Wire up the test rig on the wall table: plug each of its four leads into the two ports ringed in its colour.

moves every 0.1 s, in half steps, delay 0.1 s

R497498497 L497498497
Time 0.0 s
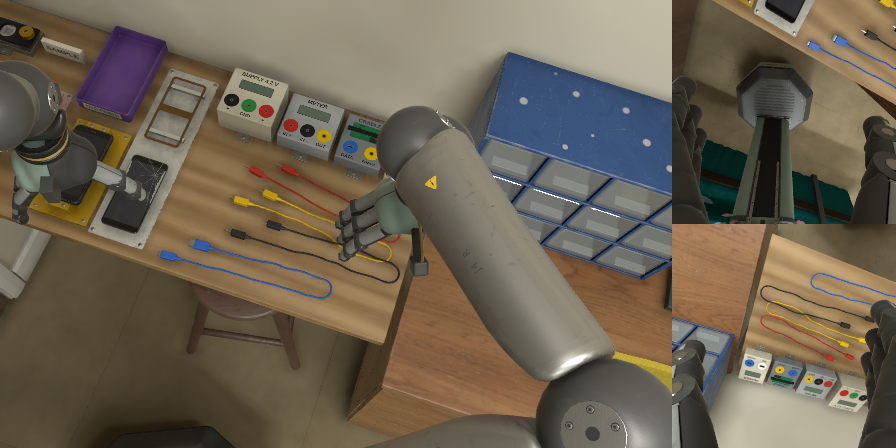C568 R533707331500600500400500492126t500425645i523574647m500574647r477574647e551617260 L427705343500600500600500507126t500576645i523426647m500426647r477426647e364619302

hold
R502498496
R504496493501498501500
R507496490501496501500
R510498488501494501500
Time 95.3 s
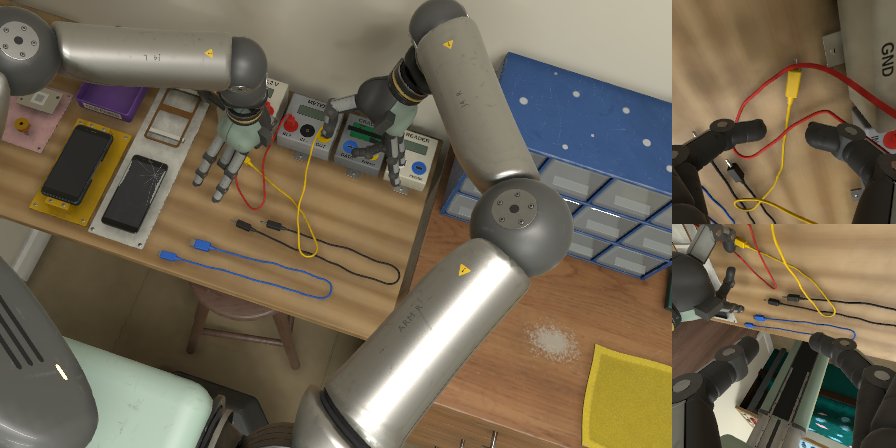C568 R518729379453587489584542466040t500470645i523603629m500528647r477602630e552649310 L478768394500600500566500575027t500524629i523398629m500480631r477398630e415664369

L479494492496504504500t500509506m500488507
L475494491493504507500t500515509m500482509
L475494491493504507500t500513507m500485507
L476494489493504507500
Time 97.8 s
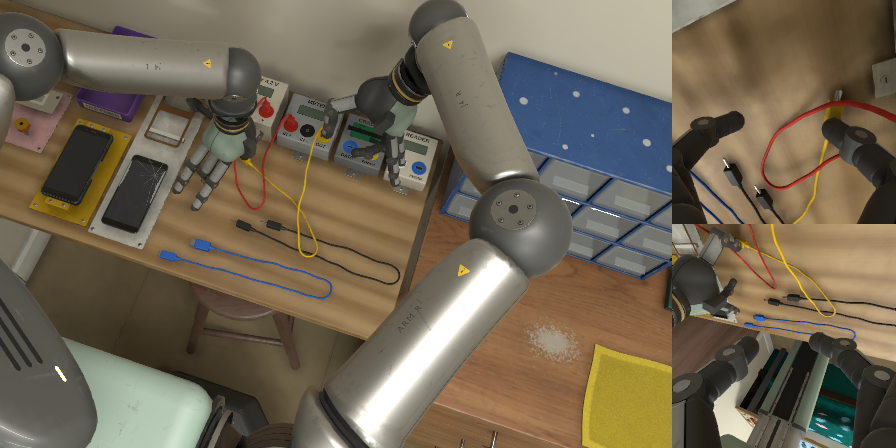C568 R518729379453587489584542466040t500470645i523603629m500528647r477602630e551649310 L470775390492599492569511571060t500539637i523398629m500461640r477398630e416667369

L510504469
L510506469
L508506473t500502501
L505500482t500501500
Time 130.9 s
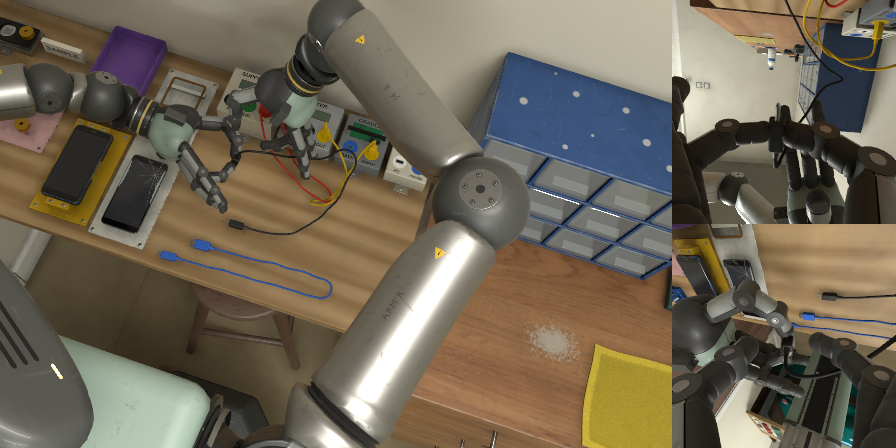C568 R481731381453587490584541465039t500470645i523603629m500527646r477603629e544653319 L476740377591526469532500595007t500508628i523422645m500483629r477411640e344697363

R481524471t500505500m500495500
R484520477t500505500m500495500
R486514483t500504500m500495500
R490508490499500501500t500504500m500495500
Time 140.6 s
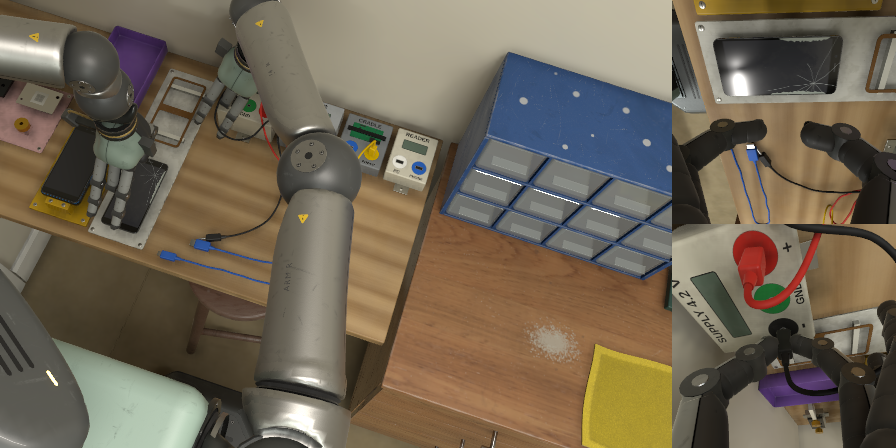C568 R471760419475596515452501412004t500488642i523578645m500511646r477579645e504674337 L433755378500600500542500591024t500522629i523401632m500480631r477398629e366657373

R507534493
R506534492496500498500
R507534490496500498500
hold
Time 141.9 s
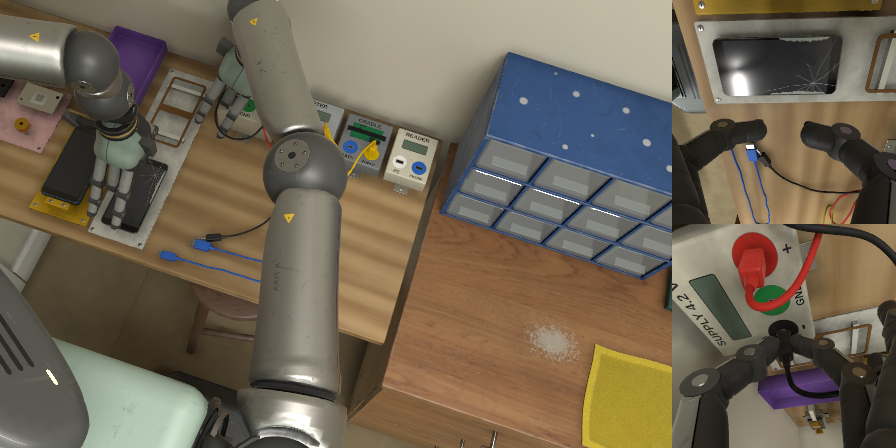C568 R471760419475596512451498413005t500489642i523579645m500511646r477579645e500675338 L433755379500600500542500591024t500522629i523401632m500480631r477398629e366657373

R502490493500500497500t500493503i500514491m500506501r500515490
R497482494502500496500t500493503i500515488m500506501r500512491
R492476497i500513489r500508493
R492478494501500499500t500498500i500510490m500503500
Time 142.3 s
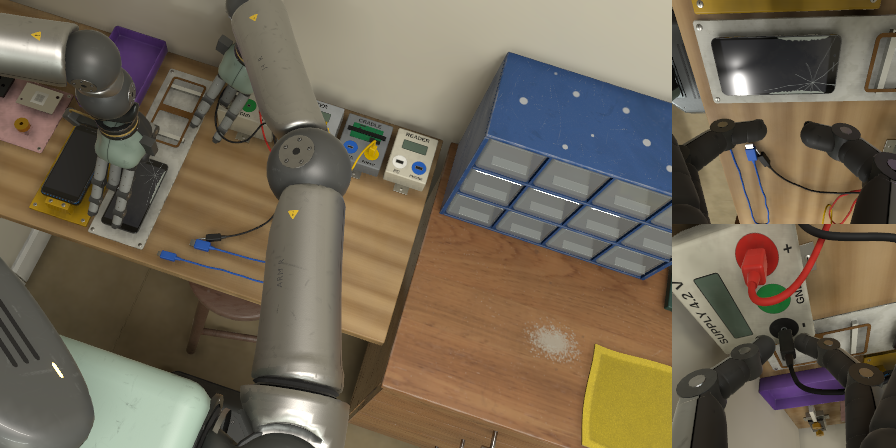C568 R471759420477597512451499413016t500483645i523599633m500517647r477598633e501673337 L433755379500600500542500591024t500522629i523401632m500480631r477398629e366656373

R495486494
Rm500501500
Ri500504496r500502498
Ri500503497
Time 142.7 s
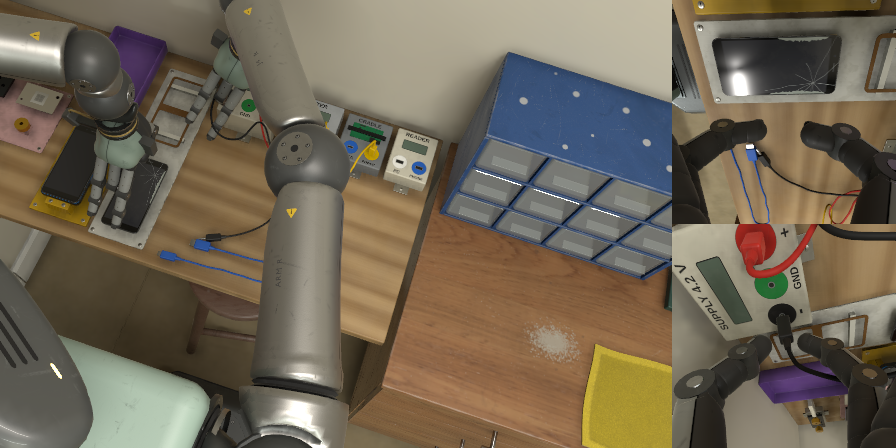C568 R470756420477597512451500413020t500481645i523605627m500519647r477599632e500672338 L433755379500600500542500591024t500522629i523401632m500480631r477398629e365656373

Rm500499500
Ri500500499r500503498
Rt500502500i500497503m500499500r500504496
Rt500505500i500496503m500496500r500504496
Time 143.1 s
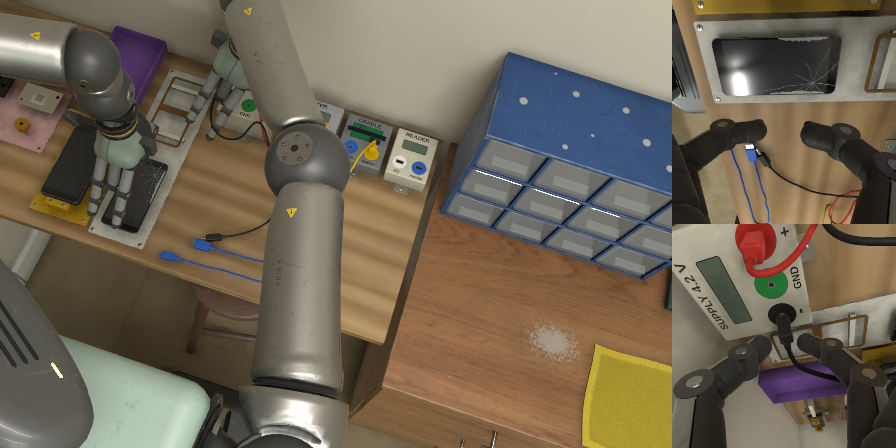C568 R470756420477597512451500413019t500481645i523607625m500518647r477598633e500672338 L433755379500600500542500591024t500522629i523401632m500480631r477398629e365656373

Ri500497503m500495500
Rt500505500m500495500
Rt500505500m500495500
Rt500505500m500495500
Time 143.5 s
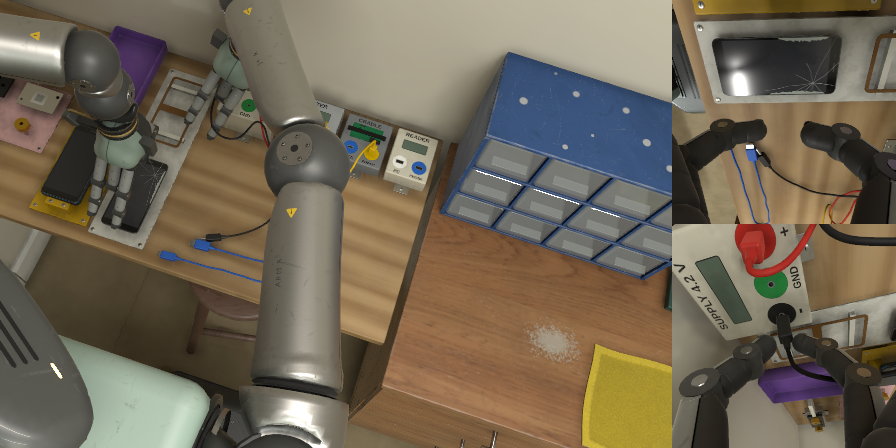C568 R469756420477597512451500413011t500485645i523603629m500514647r477602629e500672338 L433755379500600500542500591024t500522629i523401632m500480631r477398629e365656373

Rt500505500m500495500
Rt500505500m500500499
Rt500506498i500500501m500490496r500499501
Ri500497502m500489495r500497503
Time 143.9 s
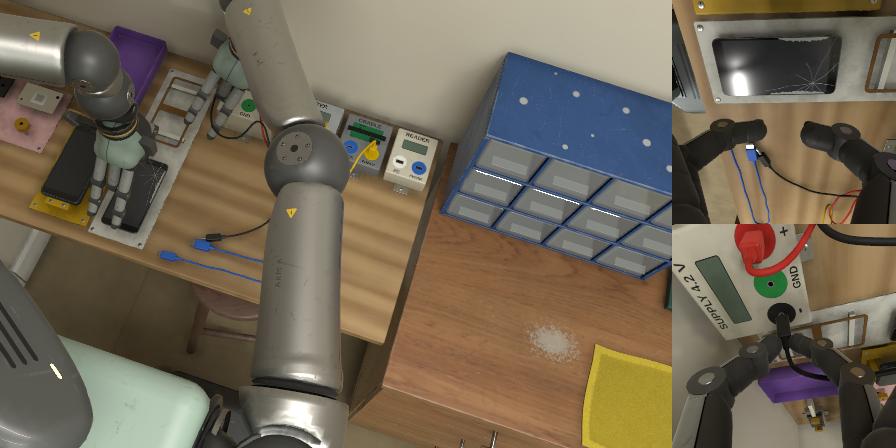C568 R469756420477597512451500413005t500489645i523602629m500512647r477602629e500672338 L433755379500600500542500591024t500522629i523401632m500480631r477398629e365656373

Ri500496504m500489496
Ri500498502r500496504
R500502494i500501499
R502508493r500498501
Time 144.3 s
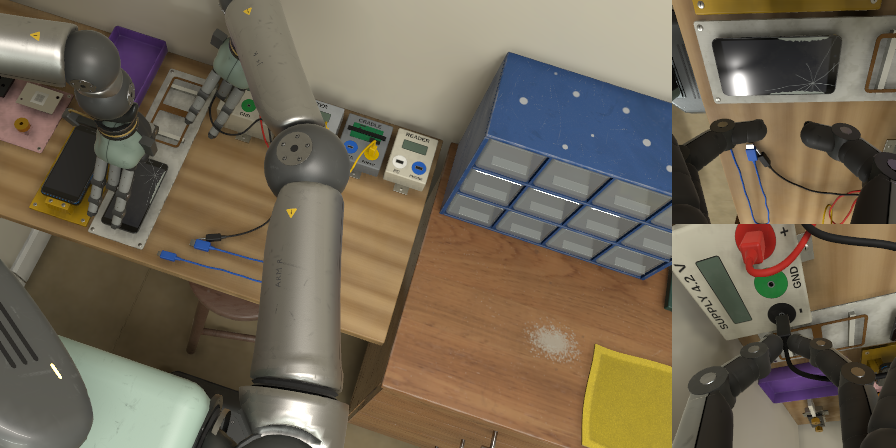C568 R470756420477597512451500413002t500490645i523598634m500510646r477600632e500672338 L433755379500600500542500591024t500522629i523401632m500480631r477398629e365656373

R503514492r500500499
R504518493i500499501
R504524493
R503528492
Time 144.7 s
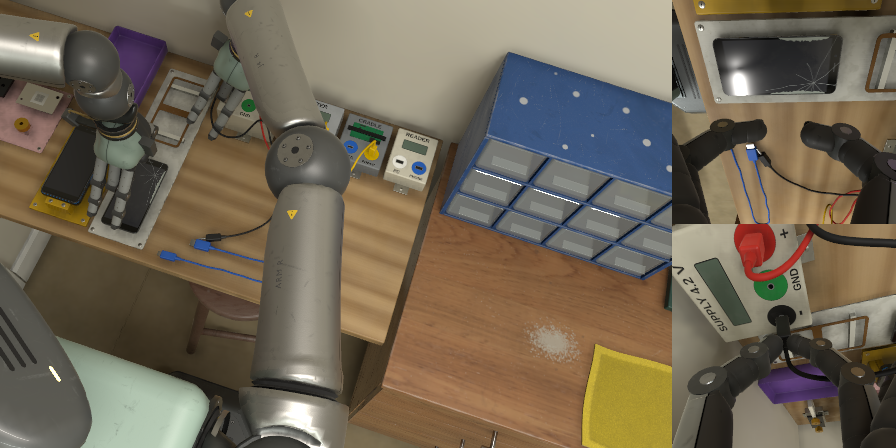C568 R470756420477596513451500413002t500490645i523599632m500510646r477595636e500672338 L433755378500600500542500591024t500522629i523401632m500480631r477398629e365656373

R503528492t500505498i500500499
R505528490
R505528490
hold
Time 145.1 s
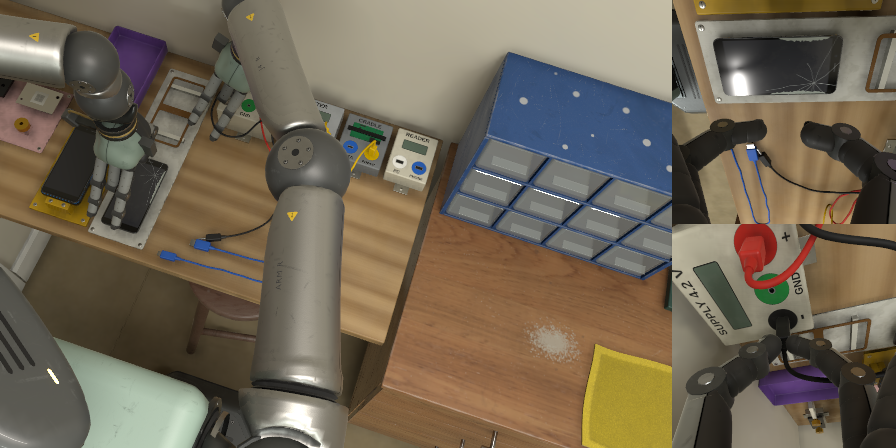C568 R470758420477596513451501413002t500489645i523596635m500509645r477594636e501673338 L433755378500600500542500591024t500522629i523401632m500480631r477398629e366657373

R503528492
hold
hold
R505518490i500504497r500504497
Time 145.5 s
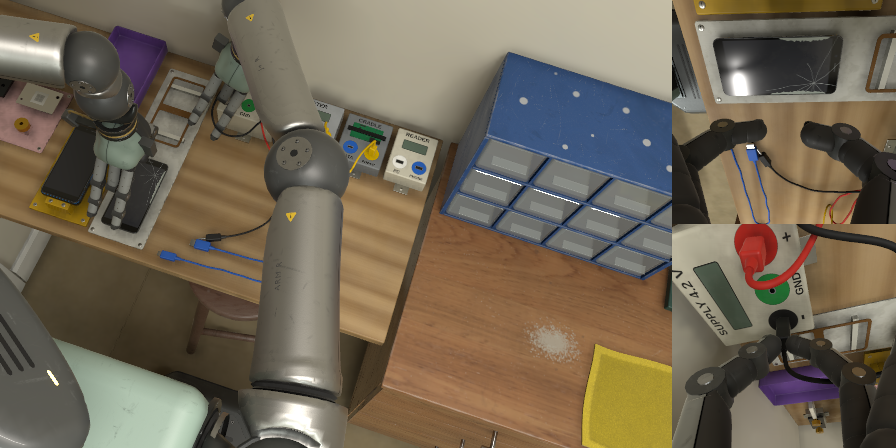C568 R470758420477596514451501413002t500489644i523594636m500509645r477594636e500673338 L433755378500600500542500591024t500522629i523401632m500480631r477398629e366657373

R505508490t500500499i500507494m500498500r500507494
R503504492t500489500i500507494m500510501
R503496492t500482500i500507494m500518501r500506494
R500480492t500482501i500506494m500519502r500504496
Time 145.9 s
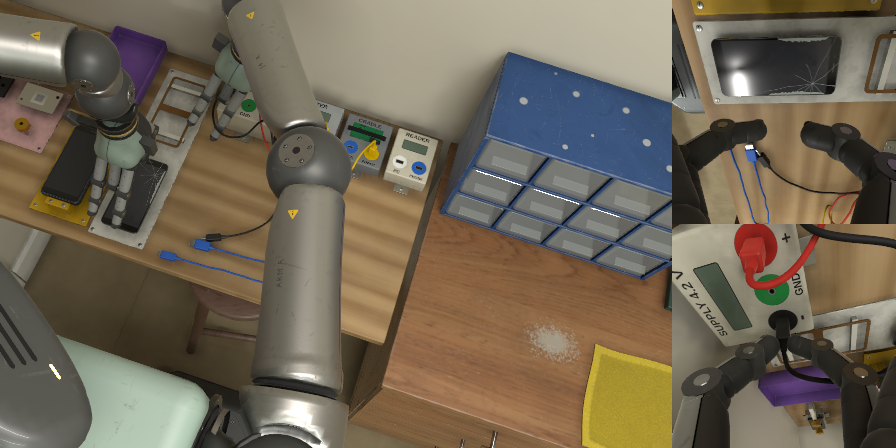C568 R470758420477597512451500413010t500485644i523598633m500513645r477598633e501673338 L433755379500600500542500591024t500522629i523401632m500480631r477398629e366657373

R499464493501500499500i500504496r500503498
R496454490510500493500t500494500i500503497m500508500
R495446489520500489500t500498500m500505500r500504496 L502498496
R493448484530500483500i500504496r500503497e583486483 L512500489500496500500e515496502
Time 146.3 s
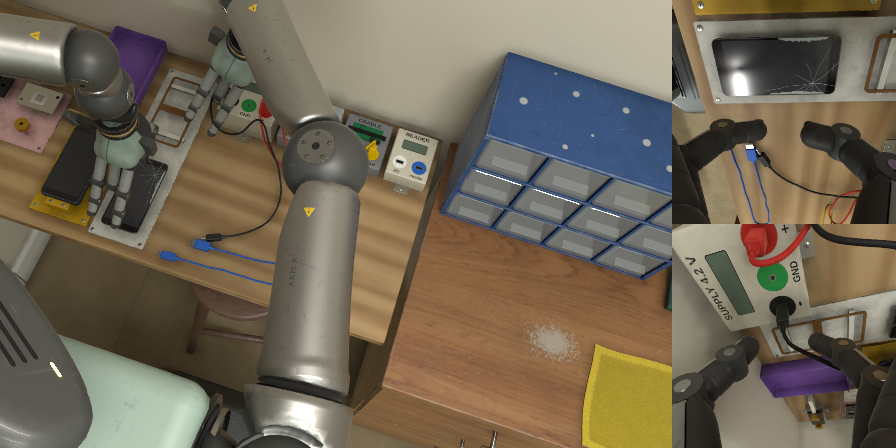C568 R469750419481597517451506413040t500470645i523599632m500528647r477600632e505669337 L433755379500600500542500591024t500522629i523401632m500480631r477398629e365656373

R492454483540500479500i500505495e573496481 L522500482500494500500e528484501
R497456473542492477500e569488477 L533502474501488501500e539488504
R503456459538478479500i500505494 L547504462501480501500e554500507
R515466445520462484500i500504496m500499500 L564506448500474500500e568510508
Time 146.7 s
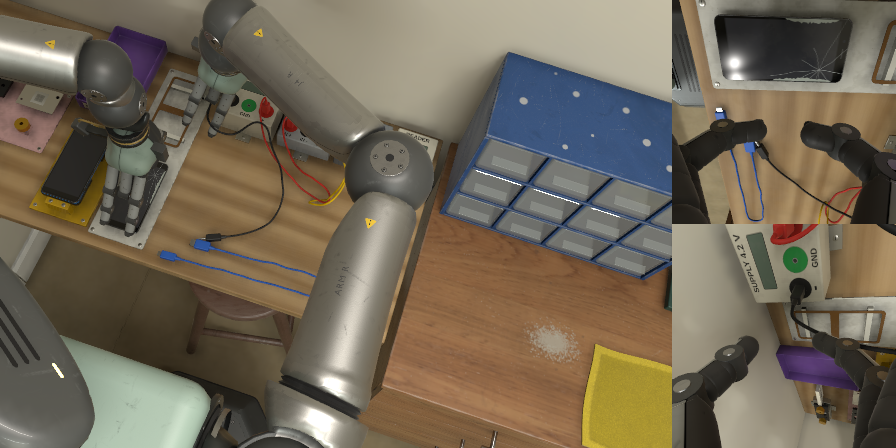C568 R469740416494590544459538417043t500470645i523599632m500531647r477602629e523665332 L439755375500600500535500594024t500522629i523401632m500480631r477398629e370654373

R528480436500450492500i500505495m500498500 L578506443500470500500e578516507
R532488432489442494500m500497500 L584514441500466500500e588522503
R533488430487440495500m500498500 L581524440500464500500
R532488432486440494500i500503497 L560538452500468500500
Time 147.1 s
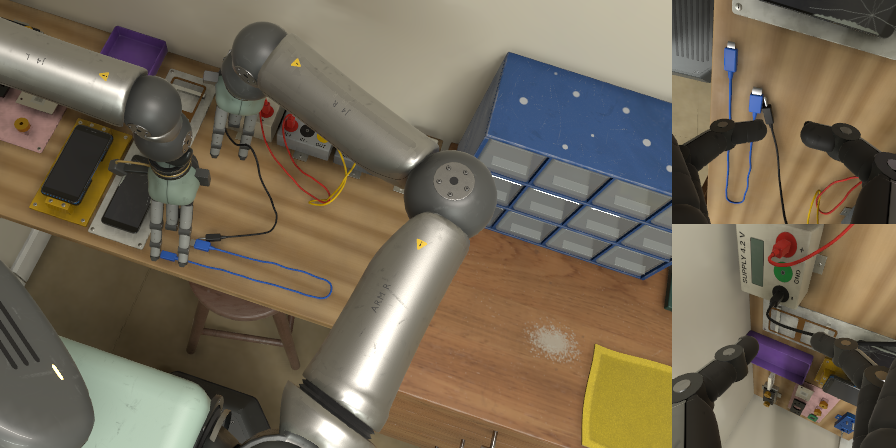C568 R474736402484590541495541409041t500470645i523599632m500529647r477602629e538660324 L455758363500600500512500599024t500522629i523401632m500480631r477398629e387657374

R529486432486440494500 L535552470501474499500
R528486433490440498500i500502498 L513552485501480499500
R528488433494440503500 L506538492501486499500
R531488433497440506500i500506495 L504518496
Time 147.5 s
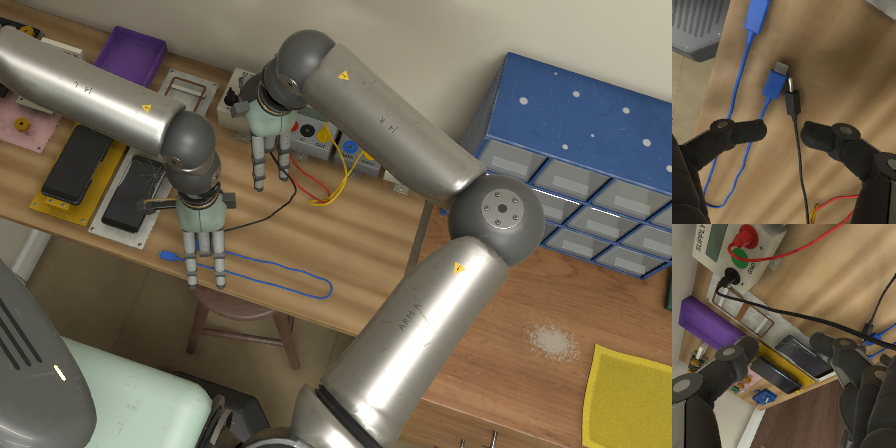C568 R481734388471593523537533413040t500470645i523597634m500528647r477602629e549657316 L462769357500600500494500600024t500522629i523401632m500480631r477398629e398665374

R532488432498440510500i500507493 L502506496500498500500
R531488430500440511500i500505496
R529488434500440511500i500503497
R526490440500444511500 L497498500
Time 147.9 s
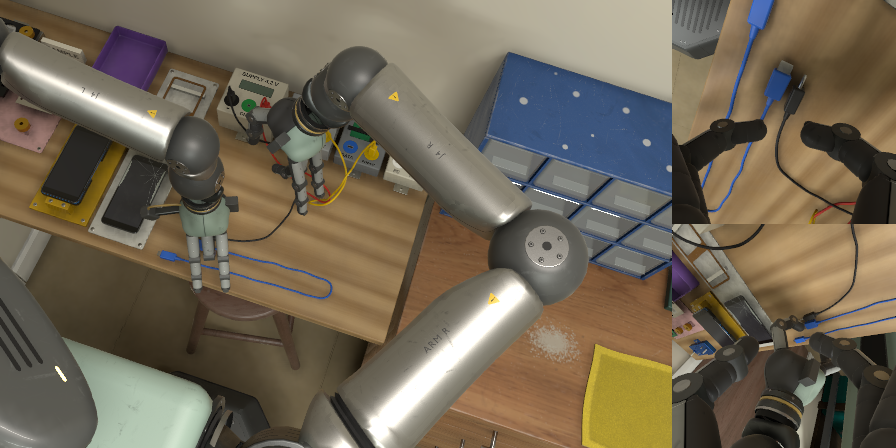C568 R488731372458591507569536437040t500470645i523601630m500528647r477602629e558657306 L463770357500600500492500600024t500522629i523401632m500480631r477398629e400668374

R522490447500452508500i500501499
R516492458500462506500e502484493
R511494471498474504500e499486499
R503496483500486503500e496490501
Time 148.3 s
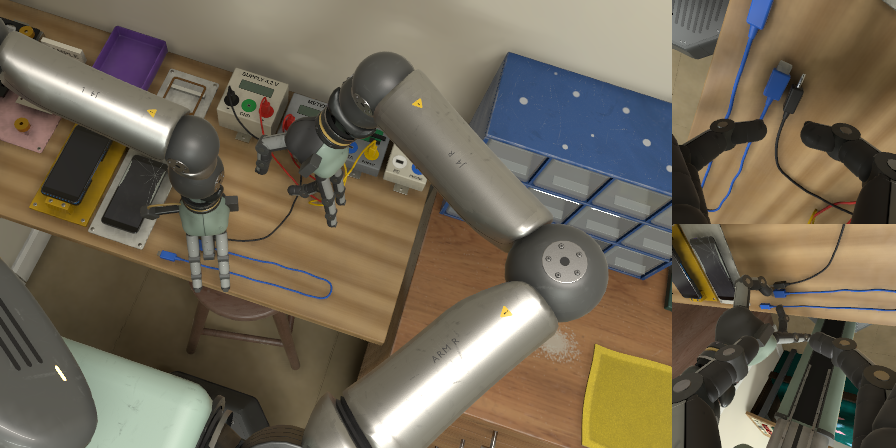C568 R493729362453588492583541463040t500470645i523603629m500528647r477602629e562655301 L463770357500600500492500600024t500522629i523401632m500480631r477398629e399667374

Re496498504
hold
hold
hold
hold
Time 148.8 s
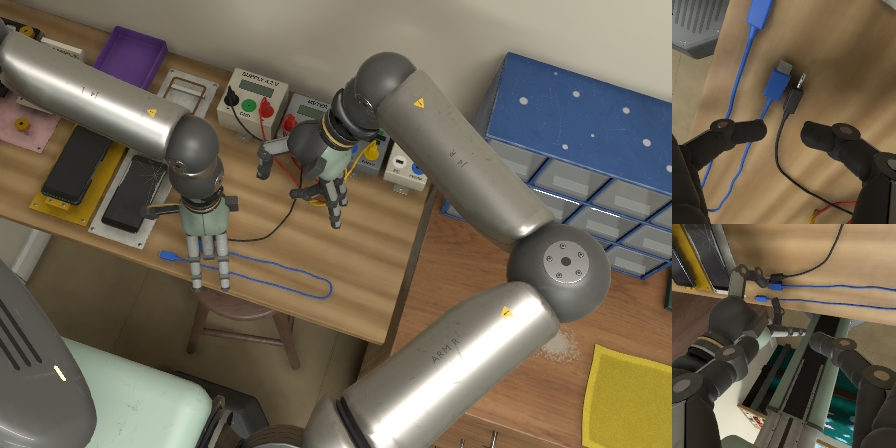C568 R493729361452587490584542466040t500470645i523603629m500528647r477602629e562654301 L463770357500600500492500600024t500522629i523401632m500480631r477398629e399667374

hold
R496500501 L496498498
R494500503 L494498500
hold
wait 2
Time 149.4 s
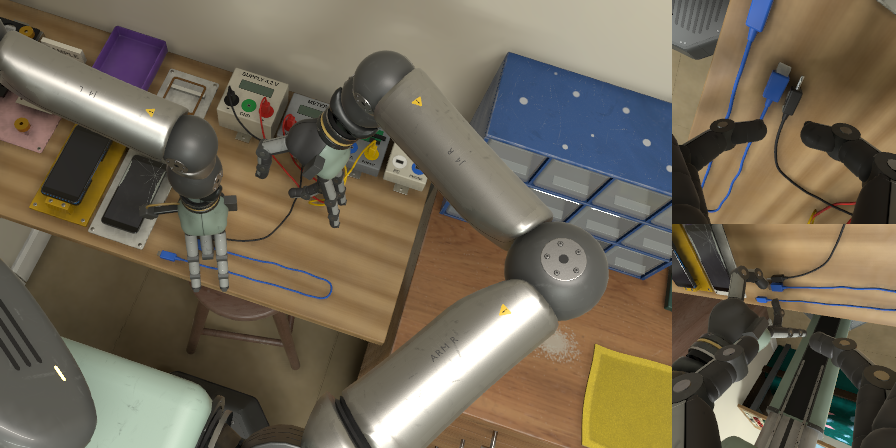C568 R493730361452587490584542466040t500470645i523603629m500528647r477602629e561654301 L463770357500600500492500600024t500522629i523401632m500480631r477398629e399667374

L504504499500508500500
L511512500500518500500
L517520501500526500500
L521524502500532500500
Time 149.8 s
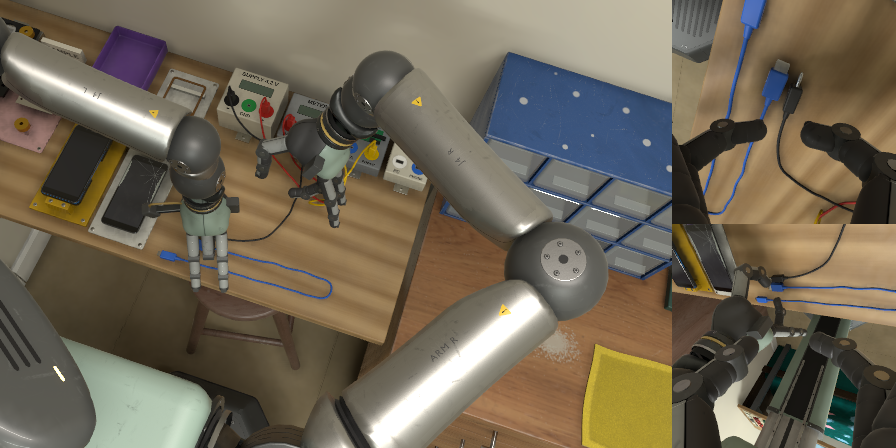C568 R493730361452587490584542466040t500470645i523603629m500528647r477602629e561654301 L464771357500600500498500600024t500522629i523401632m500480631r477398629e401668374

L518524502499528499500
L511524500500522497500
L504526499501512499500
R494498500 L499526499
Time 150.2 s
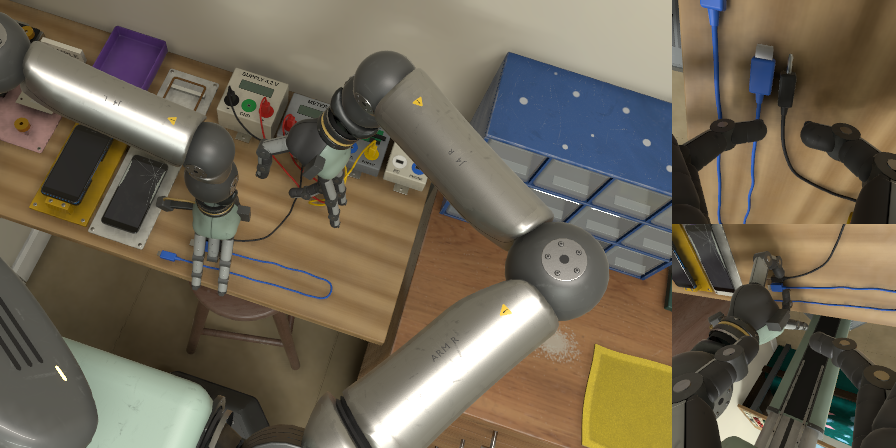C568 R493730361452587490584542466040t500470645i523603629m500528647r477602629e561654301 L468777358500600500519500598024t500522629i523401632m500480631r477398629e405671373

R490498507 L493522501
R485498514 L486514502500500500500
R488498511 L477508502e489498505
R493500504 L469504505
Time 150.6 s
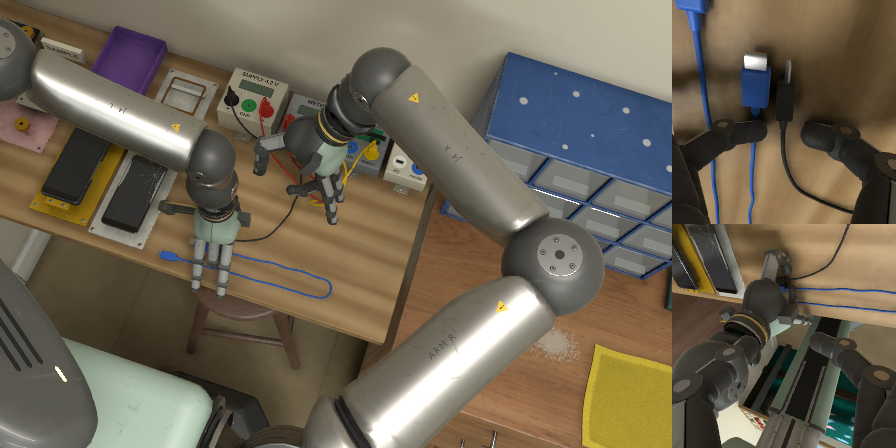C568 R491730363452587490584542466040t500470645i523603629m500528647r477602629e560654303 L468781358500600500520500598024t500522629i523401632m500480629r477398629e405673373

L466506505m500499502
L470506503m500498503
L480506502
L487506501t500501500m500497504
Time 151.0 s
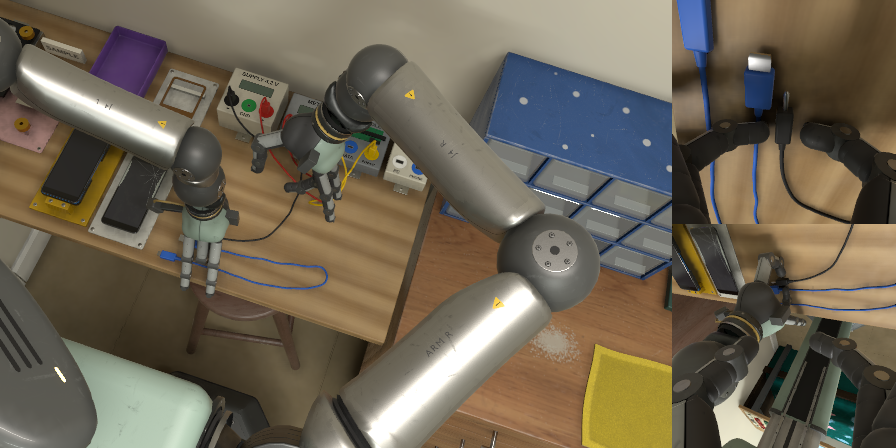C568 R491730364452587490584542466040t500470645i523603629m500528647r477602629e560654304 L463782359500600500520500598021t500521629i523401632m500482628r477398629e401672374

Lm500496504
hold
Lm500495505
Lt500499501i500496497m500498504
L489504502t500495500m500503502
L486504502
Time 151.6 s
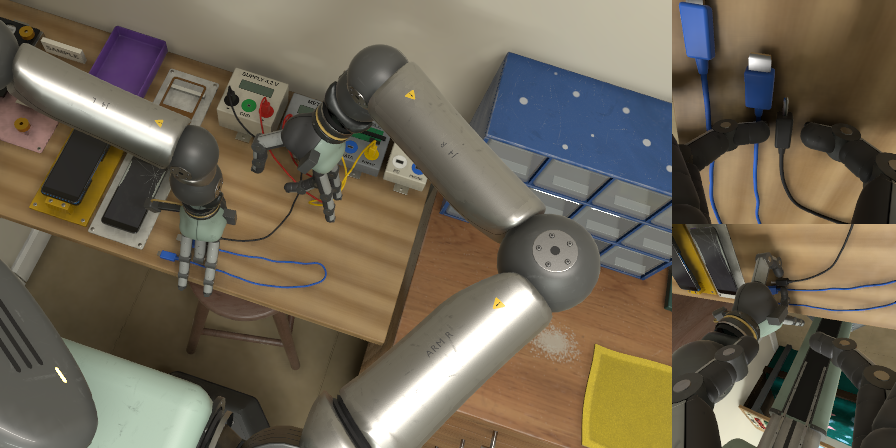C568 R491730364452587490584542466040t500470645i523603629m500528647r477602629e560654304 L462782359500600500520500598022t500521629i523400632m500482629r477398629e400672374

L487504501t500495500m500503501
L491502503t500496500m500503502
Lt500497500m500503502
L494500503t500497500m500500502
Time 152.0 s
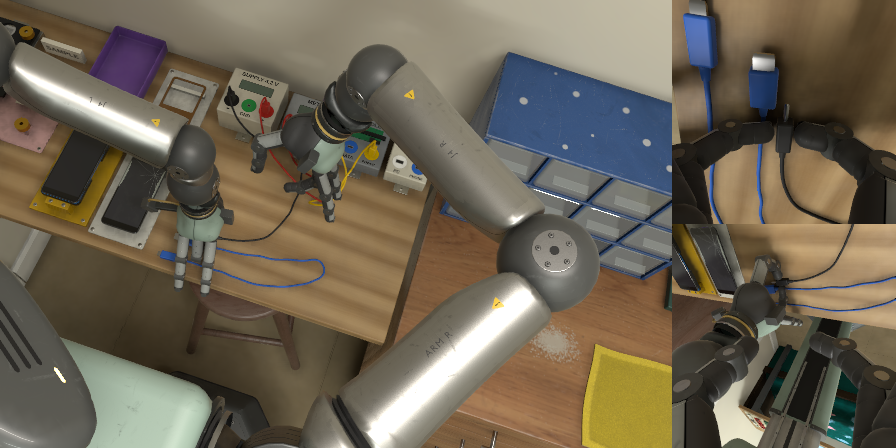C568 R491730364452587490584542466040t500470645i523603629m500528647r477602629e560654304 L461782359500600500520500598013t500516629i523397629m500485629r477398629e399672374

L494494503t500496500m500498501
L496488501t500496500
L496480496t500496500
L495476491t500499498i500501501m500504498
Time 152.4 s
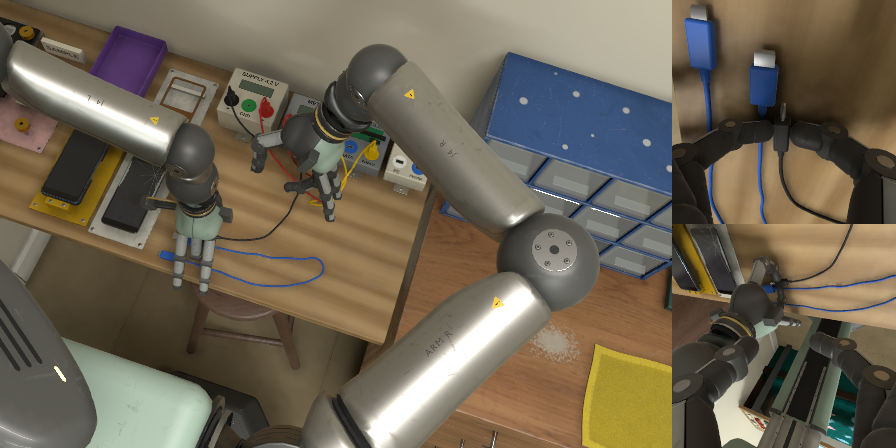C568 R491730364452587490584542466040t500470645i523603629m500528647r477602629e560654304 L460781360500600500520500598011t500513629i523397629m500484630r477398629e399671374

L495472489t500495496i500504503m500512494r500503502
L495474486t500491493i500506505m500519490r500506505
L496482490t500490493i500506505m500518489r500506505
Li500506505m500518490r500506505
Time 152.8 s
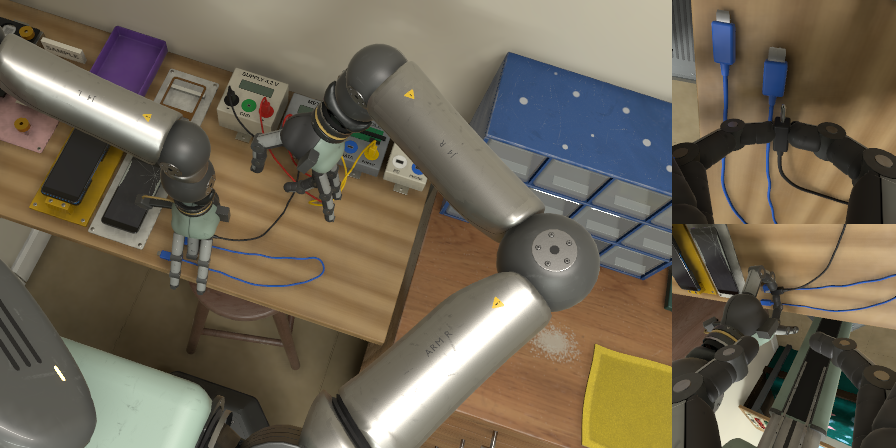C568 R491730364452587490584542466040t500470645i523603629m500528647r477602629e560654303 L460775358500600500520500598007t500512628i523401632m500487629r477401632e398668374

Lt500489493i500506505r500506505
Li500507505r500507505
L499496499i500506504r500506504
L499482499
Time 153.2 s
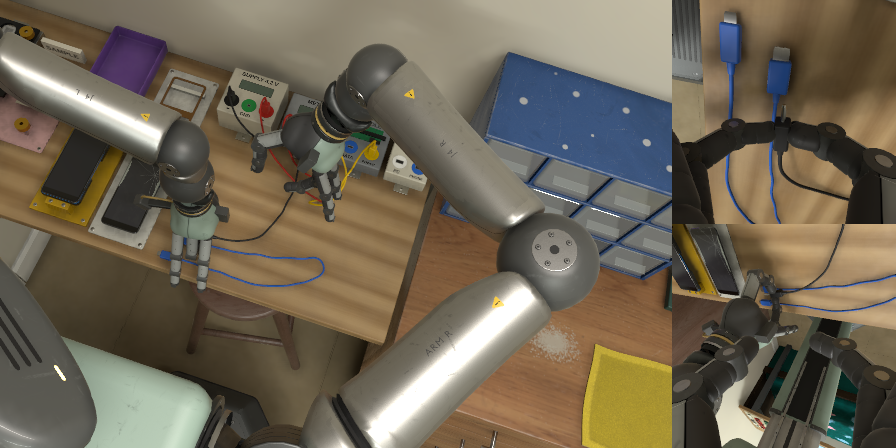C568 R491730364452587490584542466040t500470645i523603629m500528647r477602629e560654304 L460775357500600500520500598007t500511628i523408638m500487629r477408638e398668374

L499466499500500497500i500504502r500504502
L503452500496502484500i500504502r500504502
L507446504490502469500i500504502r500504502
L507450507486504453500i500505503r500505502
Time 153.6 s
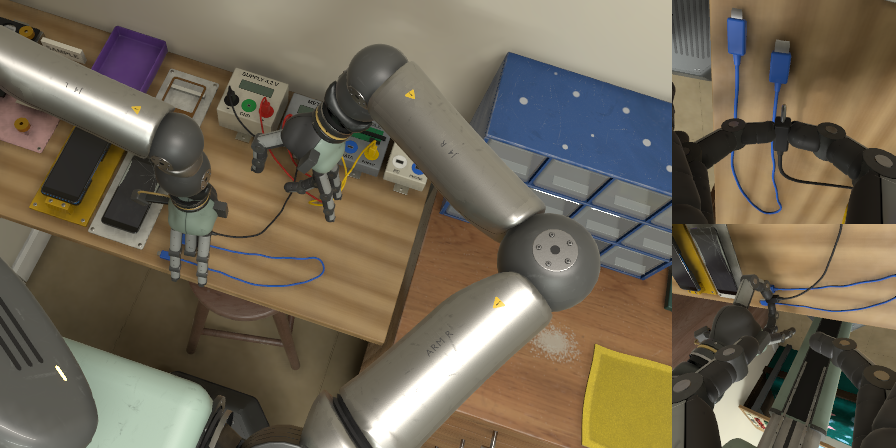C568 R491730364452587490584542466040t500470645i523603629m500528647r477602629e560654303 L460768357504600499521500598007t500511628i523414641m500487629r477414641e393664375

L508454509485504446500e359520495
R496498498 L511456509484504441500i500504502r500505502e356532484
L515456508484506439500
L515458508484506439500
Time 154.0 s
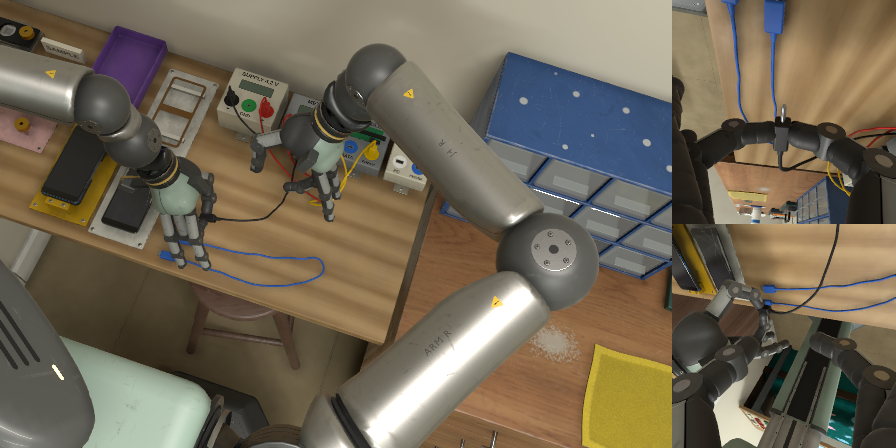C568 R491730364452587490584542466040t500470645i523603629m500528647r477602629e560654303 L463758359541590488524502597007t500511628i523419644m500487629r477419644e364668374

R499498499 L514460509482504440500
R486498502 L515460510482504440500
R470498509 L517462509484504441500i500501500r500501501
R453500514 L515464508486504444500
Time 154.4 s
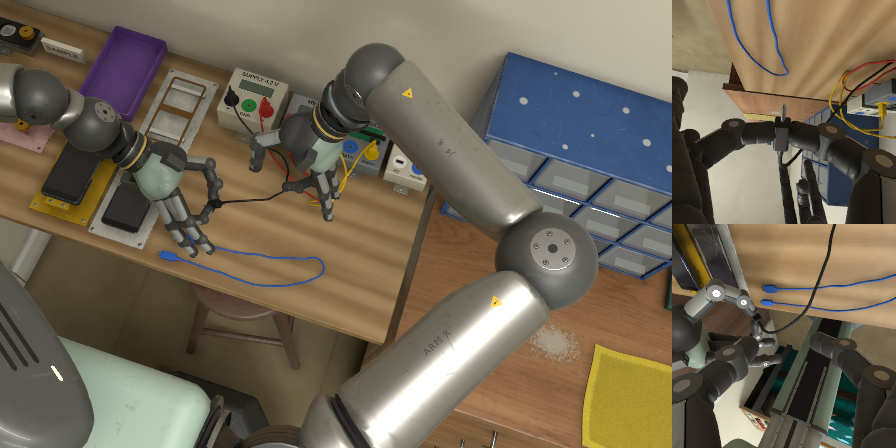C568 R489729364452587490584542466040t500470645i523603629m500528647r477602629e559654304 L468748361575562476529502596007t500511628i523420645m500487629r477421644e342680366

R443500518 L512470507489504453500e485544484
R449498515 L510478505490502466500e495530491
R466498510 L507486499492502477500
R484498504500500500500 L506492497
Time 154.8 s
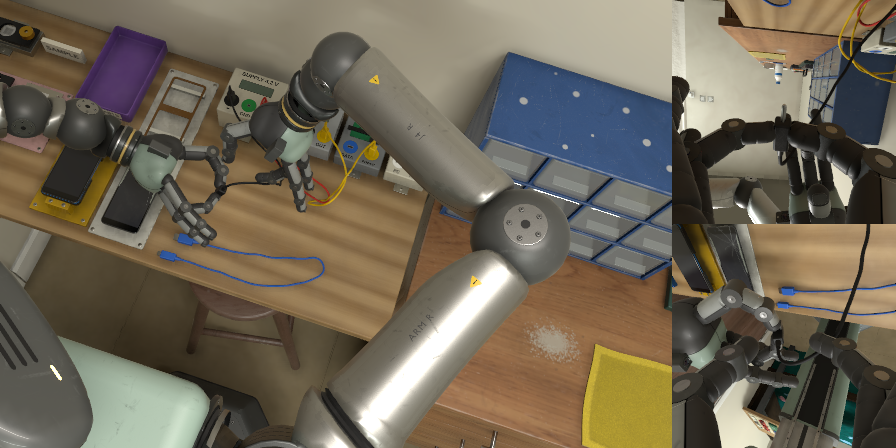C568 R479730368453587490584542466040t500470645i523603629m500528647r477602629e553654311 L470741363590531469532500595007t500511628i523421645m500487629r477422645e337688362

R496498498 L503496497
hold
hold
hold
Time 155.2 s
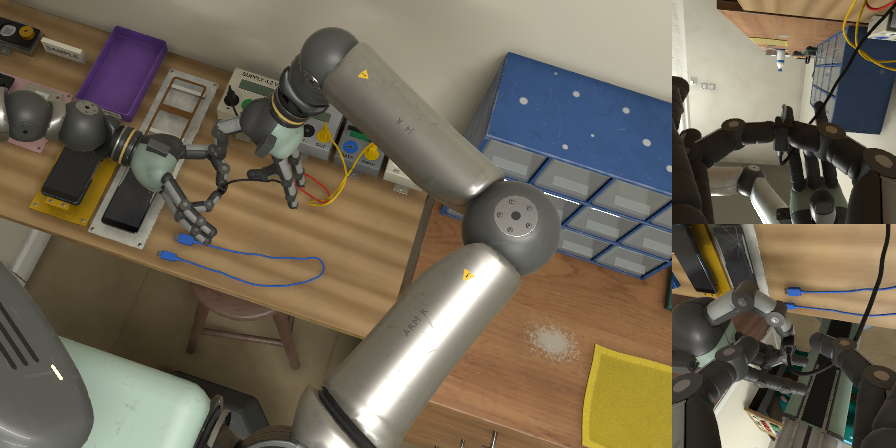C568 R476730369453587489584541466040t500470645i523603629m500528647r477602629e552654312 L471740363591526468533500594007t500511628i523421645m500487629r477422645e337690362

L500500497501500499500
hold
R503498497
hold
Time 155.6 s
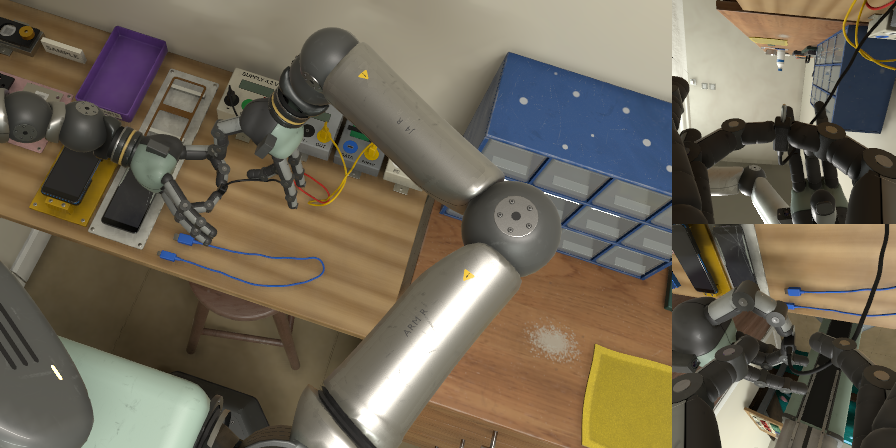C568 R476730369453587489584541466040t500470645i523603629m500528647r477602629e552654312 L471740363591526468533499594007t500511628i523421645m500487629r477422645e337690361

hold
hold
hold
hold
R495510489503496503500t500504500m500496500
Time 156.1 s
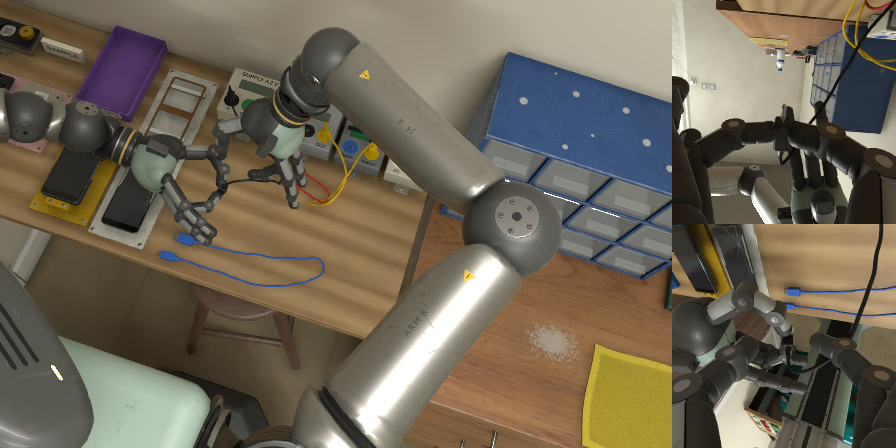C568 R477730369453587489584541466040t500470645i523603629m500528647r477602629e552654312 L471740363591526468533500594007t500511628i523421645m500487629r477422645e337690361

R487522480505494506500t500505500m500495500
R482528475504494507500t500505500m500495500
R481524477503496506500t500505500m500495500
R484520480503498503500t500505500m500495500
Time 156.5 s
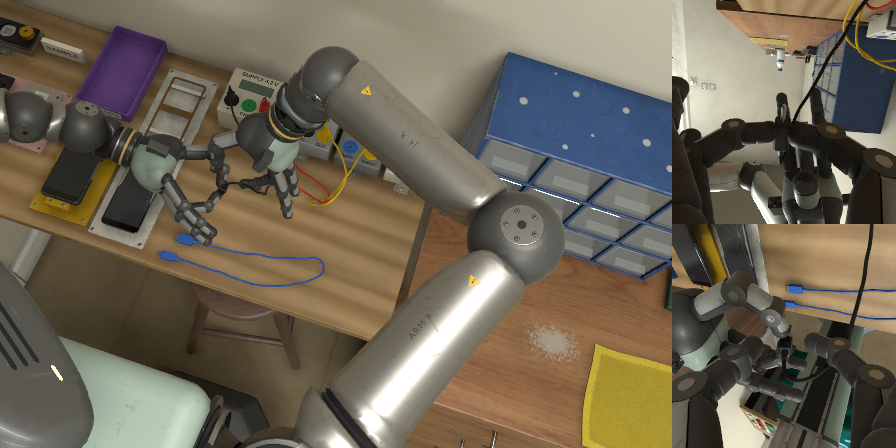C568 R474734365450586490584546470031t500475645i523603629m500524647r477602629e554658311 L471740363591526468533500594007t500511628i523421645m500487629r477422645e337690361

R488514484t500505500m500495500
R492508488t500505500m500495500
Rt500505500m500495500
R499500496t500505500m500495500
